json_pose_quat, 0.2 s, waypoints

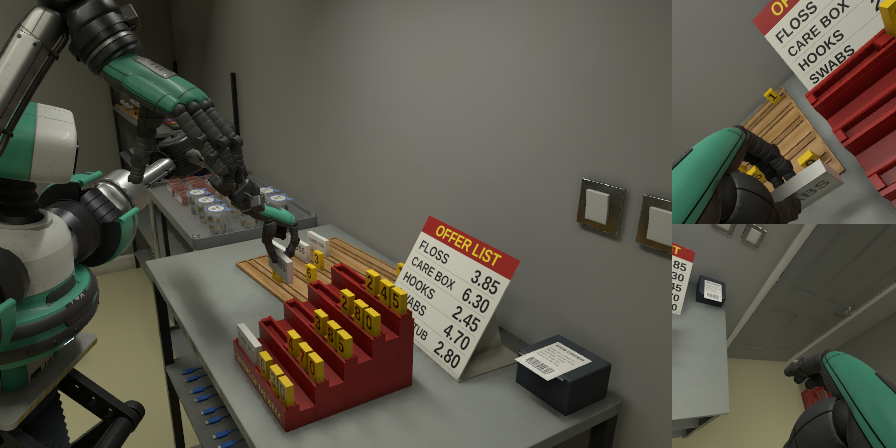R 455 -236 498, 0 0 -100, 100 0 0, 96, tips 15 -12 123, 21 106 124, 4 106 125, -13 107 122, -28 104 102. L 441 284 177, -5 6 -100, -80 -60 0, 9, tips 15 -34 124, 23 -58 125, 7 -58 125, -10 -43 56, -22 -41 51. Base. Camera 698 -833 660, -11 93 -34, 99 11 -1
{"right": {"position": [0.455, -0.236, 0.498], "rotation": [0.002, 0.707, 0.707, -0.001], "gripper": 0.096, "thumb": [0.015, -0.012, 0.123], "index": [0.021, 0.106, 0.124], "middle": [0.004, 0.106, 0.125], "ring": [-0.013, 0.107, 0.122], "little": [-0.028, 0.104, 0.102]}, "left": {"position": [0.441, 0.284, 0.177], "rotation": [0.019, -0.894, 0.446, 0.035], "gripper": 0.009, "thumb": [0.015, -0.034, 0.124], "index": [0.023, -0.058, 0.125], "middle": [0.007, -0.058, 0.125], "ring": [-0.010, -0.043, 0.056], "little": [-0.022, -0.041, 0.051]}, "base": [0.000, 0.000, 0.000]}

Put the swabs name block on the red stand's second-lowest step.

{"right": {"position": [0.455, -0.235, 0.499], "rotation": [0.000, 0.707, 0.707, -0.001]}, "left": {"position": [0.453, 0.186, 0.168], "rotation": [0.016, -0.897, 0.441, 0.030], "gripper": 0.000, "thumb": [0.017, -0.049, 0.119], "index": [0.023, -0.051, 0.123], "middle": [0.006, -0.052, 0.122], "little": [-0.021, -0.041, 0.051]}}
